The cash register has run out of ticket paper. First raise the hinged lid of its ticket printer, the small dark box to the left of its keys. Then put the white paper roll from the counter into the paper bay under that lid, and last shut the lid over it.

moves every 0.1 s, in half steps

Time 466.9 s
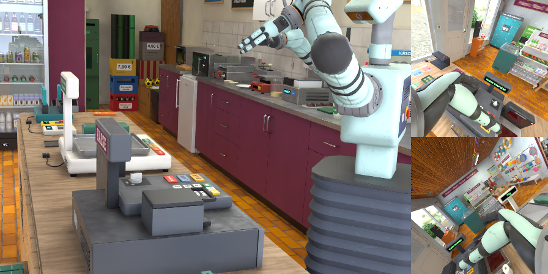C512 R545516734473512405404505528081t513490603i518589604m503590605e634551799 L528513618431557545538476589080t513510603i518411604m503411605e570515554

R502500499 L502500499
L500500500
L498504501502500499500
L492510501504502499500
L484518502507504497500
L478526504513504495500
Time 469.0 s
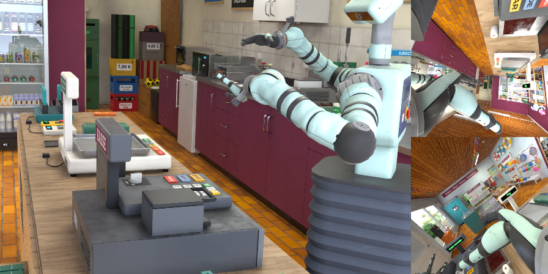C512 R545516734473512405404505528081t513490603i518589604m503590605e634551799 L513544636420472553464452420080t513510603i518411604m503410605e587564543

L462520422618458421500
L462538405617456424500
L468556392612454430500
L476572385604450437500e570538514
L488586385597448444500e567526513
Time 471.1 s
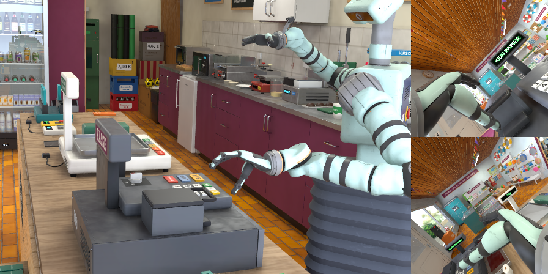C512 R546516734473512405404505528081t513490603i518589604m503590605e634551799 L515595573429565475562576522076t513505604i518417605m503416605e625584553

L492508497t500488500i500511500m500512500
L490510495t500489500i500511500m500512500
L490512495t500489500i500511500m500512500
L488512496t500488500i500511500m500512500
L488514496t500489500i500510500m500510500e486500497
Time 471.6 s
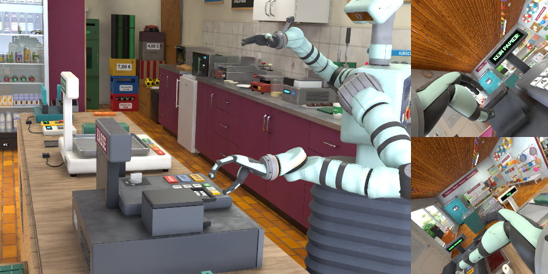C512 R546516734473512405404505528081t513490603i518589604m503590605e634551799 L512598572429565475562576522041t513488605i518435606m504435605e623586553

L487514494t500492500i500506500m500505500e486498497
L485514495t500497500i500504500m500503500e487504500
L485512495e488508502
L487512494t500495499i500505499m500503500
L490510495t500499500i500500499m500501500
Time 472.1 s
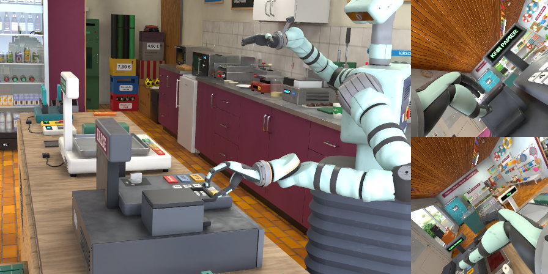C512 R546516734473512405404505528081t513490603i518589604m503590605e634551799 L508602571429565475562576522026t513480605i518442605m504441605e620587553

L490510497i500499500
L490508497
L492508497
L495506498
L495506498t500497500i500503500m500503500
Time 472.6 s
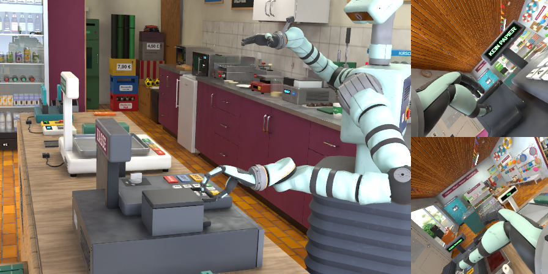C512 R545516734473512405404505528081t513490603i518589604m503590605e634551799 L506604570429565475562576522026t513480605i518441605m504442605e618589554

L495504498t500491500i500509500m500509500
L496502500t500497500i500502500m500501500
L498502501t500492498i500505499m500503499
Lt500496500i500505500m500504500
Li500505500
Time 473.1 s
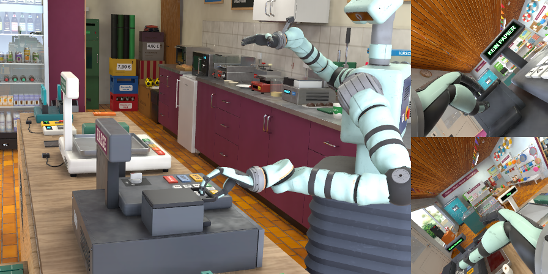C512 R545516734473512405404505528081t513490603i518589604m503590605e634551799 L505605570429565475562576522011t513471604i518449605m504448605e617589554

Lt500498500i500505500m500505500
Lt500496500i500506500m500506500
Lt500496500i500505500m500505500
Lt500496500i500505500m500505500
Lt500497499i500503499m500501499
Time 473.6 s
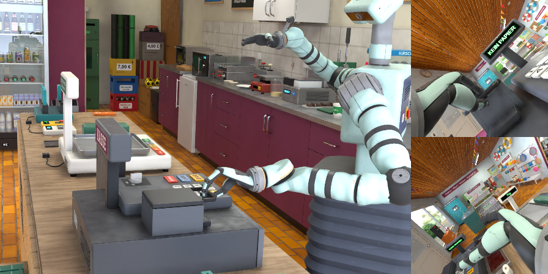C512 R546516734473512405404505528081t513490603i518589604m503590605e634551799 L505605570429566475562576522000t513468605i518456606m504456606e617589554

Lt501492496i499506497m500501498
Lt501486494i499509495m500502498
Lt501486494i499509495m500503498
Li499509496
Lt502489496
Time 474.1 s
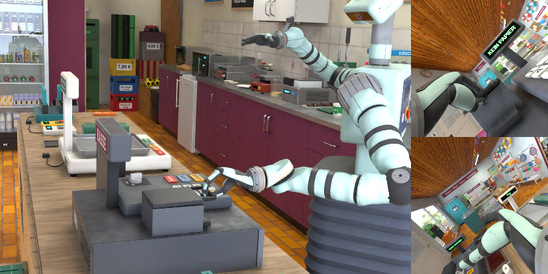C512 R545516734473512405404505528081t513490603i518589604m503590605e634551799 L505605570429566475562576522000t513464603i517457605m504458603e617589554

Lt502490496
L502498499i500510496
L504498499
hold
Lt501490496
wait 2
L500482500499500498500
L497464499
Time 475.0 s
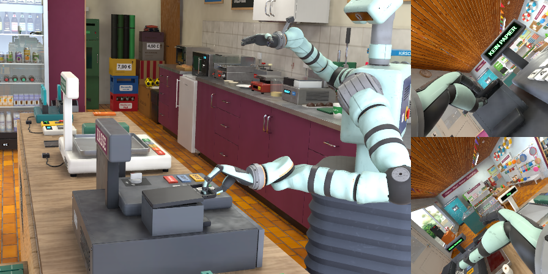C512 R545516734473512405404505528081t513490603i518589604m503590605e634551799 L504602569429566475562575522000t513464603i518457605m504458603e617588553

L492444497e483468477
L485430493e472458470
L475424490499500498500e462456472
L465420487501500497500e453454473
L455422483501500497500e446450476
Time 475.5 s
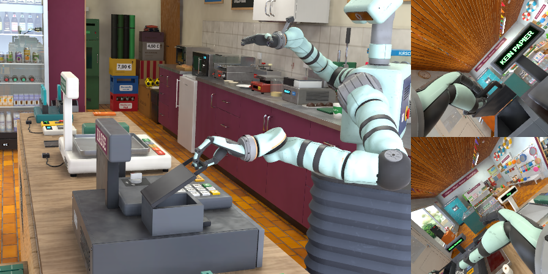C512 R545516734473512405404505528081t513490603i518589604m503590605e634551799 L497584566431568476564574522000t513464603i518457605m504458603e608578546

L446430482i499511495e441450480
L438436478499500498500
L433444476
L428456474500500500500
L424466473502500499500
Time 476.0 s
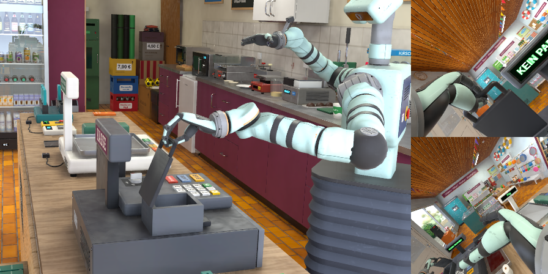C512 R545516734473512405404505528081t513490603i518589604m503590605e634551799 L478570560432569476566572523000t512464603i518458605m504458603e591565543

L431474477e442460505
L441482480500500500500
L453490483i499509496
L468494489500500500500
L485494495t502488496
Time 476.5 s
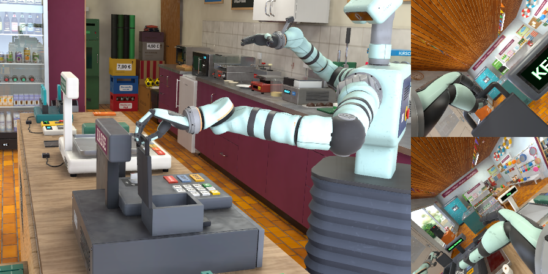C512 R545516734473512405404505528081t513490603i518589604m503590605e634551799 L464569555433570476567571523000t512466603i517458604m504459603e579558544

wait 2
L503496501t502490496i500506497m500501500
Lt501497499i500502499
Lt500501500i500499500m500499500
Lt500501500i500499500m500498500
Lt500501500i500498500m500497500
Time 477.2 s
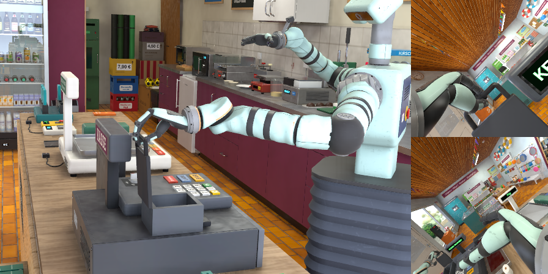C512 R545516734473512405404505528081t513490603i518589604m503590605e634551799 L464568555433570476566571523000t512469604i517457604m504458603e578558544

Lt500501500i500498500m500497500
Lt500505499i500492500m500493500
Lt501512500i500487501m500487502
Lt501512500i500488501m500488502
Lt501506501i500492501
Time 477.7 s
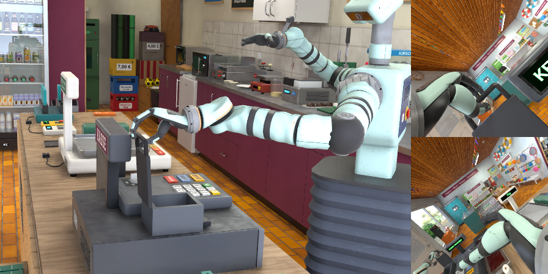C512 R545516734473512405404505528081t513490603i518589604m503590605e634551799 L464568555433570476566571523020t512479604i517445605m503446605e578558544

Lm500496500
Lm500498500
L502498499
hold
L504496500
L515486505
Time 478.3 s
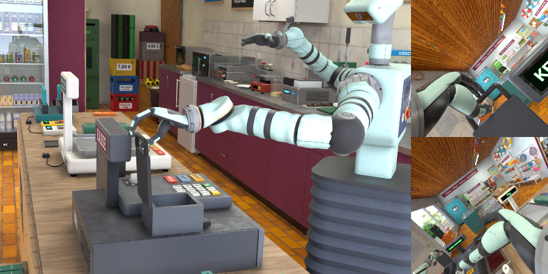C512 R545516734473512405404505528081t513490603i518589604m503590605e634551799 L464567555433570476566571523025t513480605i517442606m503442605e579558544

L528474511t500501500i500499500m500499501
L541464525502500499500
L550466541506502498500t500502500i500498500m500498500e522488492
L541490564514506492500t500505500i500495500m500495500e507490497
L527518584520508486500t500501500i500498500m500499500e490494502
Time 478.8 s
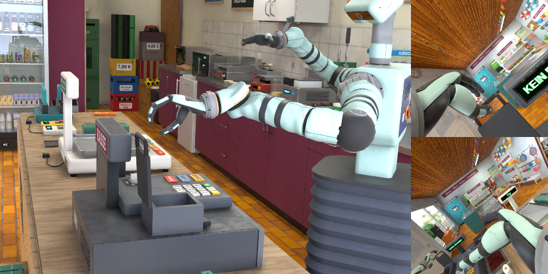C512 R546516734473512405404505528081t513490603i518589604m503590605e634551799 L475562567435574483570567526032t513483605i517439606m503438605e583556543

L521532595524510484500t500506500i500494500m500494500e479496506
L520534597526510484500t500501500i500499500m500499500e475498507
L520534597526510484500t500507500i500494500m500494500e471494509
L521536595526510484500t500501500i500499500m500499500e466496513
L523536594524510484500t500506500i500494500m500494500e466498513
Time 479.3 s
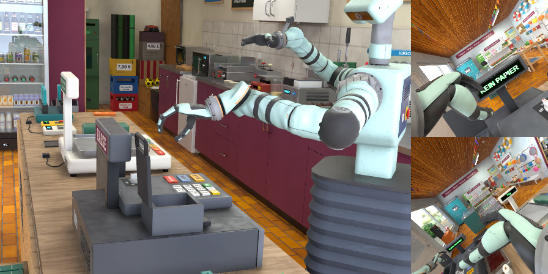C512 R545516734473512405404505528081t513490603i518589604m503590605e634551799 L480572594446584507580549534041t513488605i517434606m503434606e576555545

L521536595525510486500t500501500i500499500m500499500e463502516
L521538595527510486500t500507500i500494500m500494500
L520540593524512484500t500502500i500498500m500498500
L520544593522510485500t500507500i500493500m500493500
L520546593521508488500t500511500i500489500m500489500
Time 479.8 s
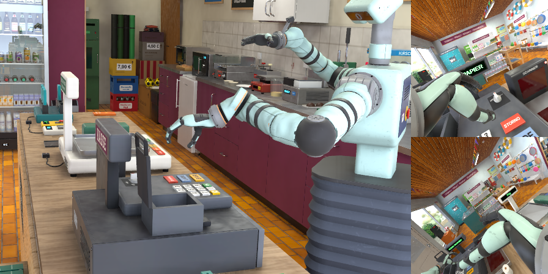C512 R545516734473512405404505528081t513490603i518589604m503590605e634551799 L486584621458586530588530536055t512494605i517427606m503427606e565561552

L520546593516508492500t500511500i500489500m500489500
L523546594512506493500
L522548592512504493500
L521550590512506493500
L523554590511506494500
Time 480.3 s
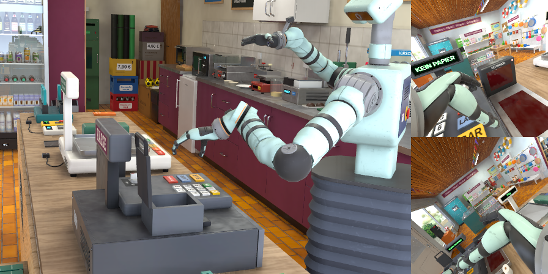C512 R545516734473512405404505528081t513490603i518589604m503590605e634551799 L491598647466584542592520534074t512504605i517417606m503417606e556581567

L522554588511504494500e488558564
L520554587511504496500e490550564
L522554588511504496500e497548565
L522554588511504494500e499546566
L522552586511504494500e501538564
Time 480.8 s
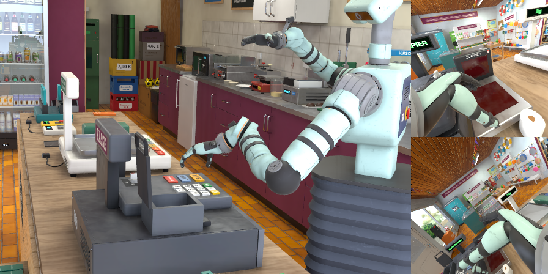C512 R545516734473512405404505528081t513490603i518589604m503590605e634551799 L497613672472581551594512533074t512504605i517417606m503417606e554596586

L518548577511504494500
L517540566509504495500
L513532551507504497500
L511524534506502498500
L507512519
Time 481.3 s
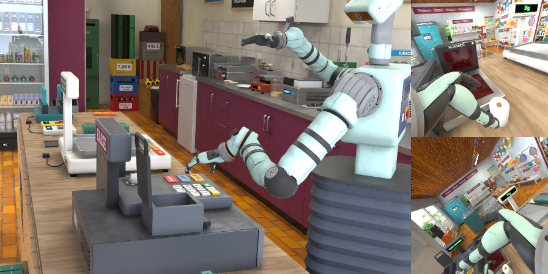C512 R545516734473512405404505528081t513490603i518589604m503590605e634551799 L500623687476579556595507531074t512504605i517417606m503417606e555603599

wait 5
L501500497
hold
L501498497
hold
hold
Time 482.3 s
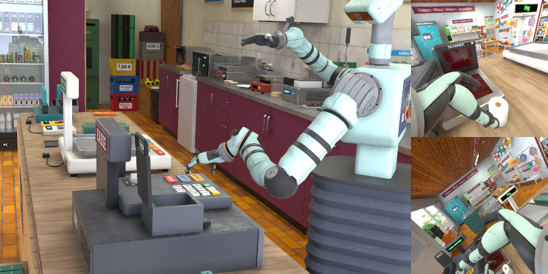C512 R545516734473512405404505528081t513490603i518589604m503590605e634551799 L500623687476579557595507531074t512504605i517417606m503417606e555603599

L498510505t500499500i500501500m500501500
L496524512t500498500e495498510
L493534522t500499500
L493540526
L492540524t500494501i500503501m500502500
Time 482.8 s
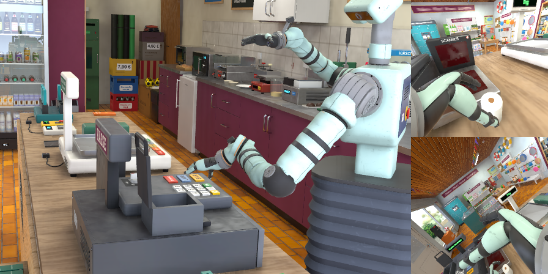C512 R545516734473512405404505528081t513490603i518589604m503590605e634551799 L498631692476579556595507531071t513502605i517418606m503418606e554603604

L491534522t500497500i500503500m500504500
L494526517t500492499i500508499m500509499
L496518512t500493499i500508499m500511500
L498508505t500492499i500509499m500512500
Lt500489500i500511500m500512500
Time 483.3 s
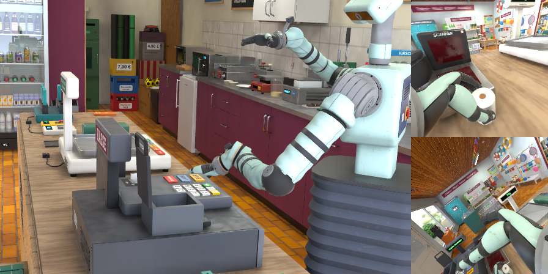C512 R545516735473512405404505528081t513490603i518589604m503590605e634551799 L496636696476579557595507531048t513492604i517430605m503432605e554604608

Lt500489500i500512500m500506500
Lt500499500i501500500m500501500
Lt500493499i500502499m500502499
L502500499t501486498i500507499m500504498
Lt501482498i499510499m500506499
Lt501484498m500506499
Lt501483498i500511499m501508499
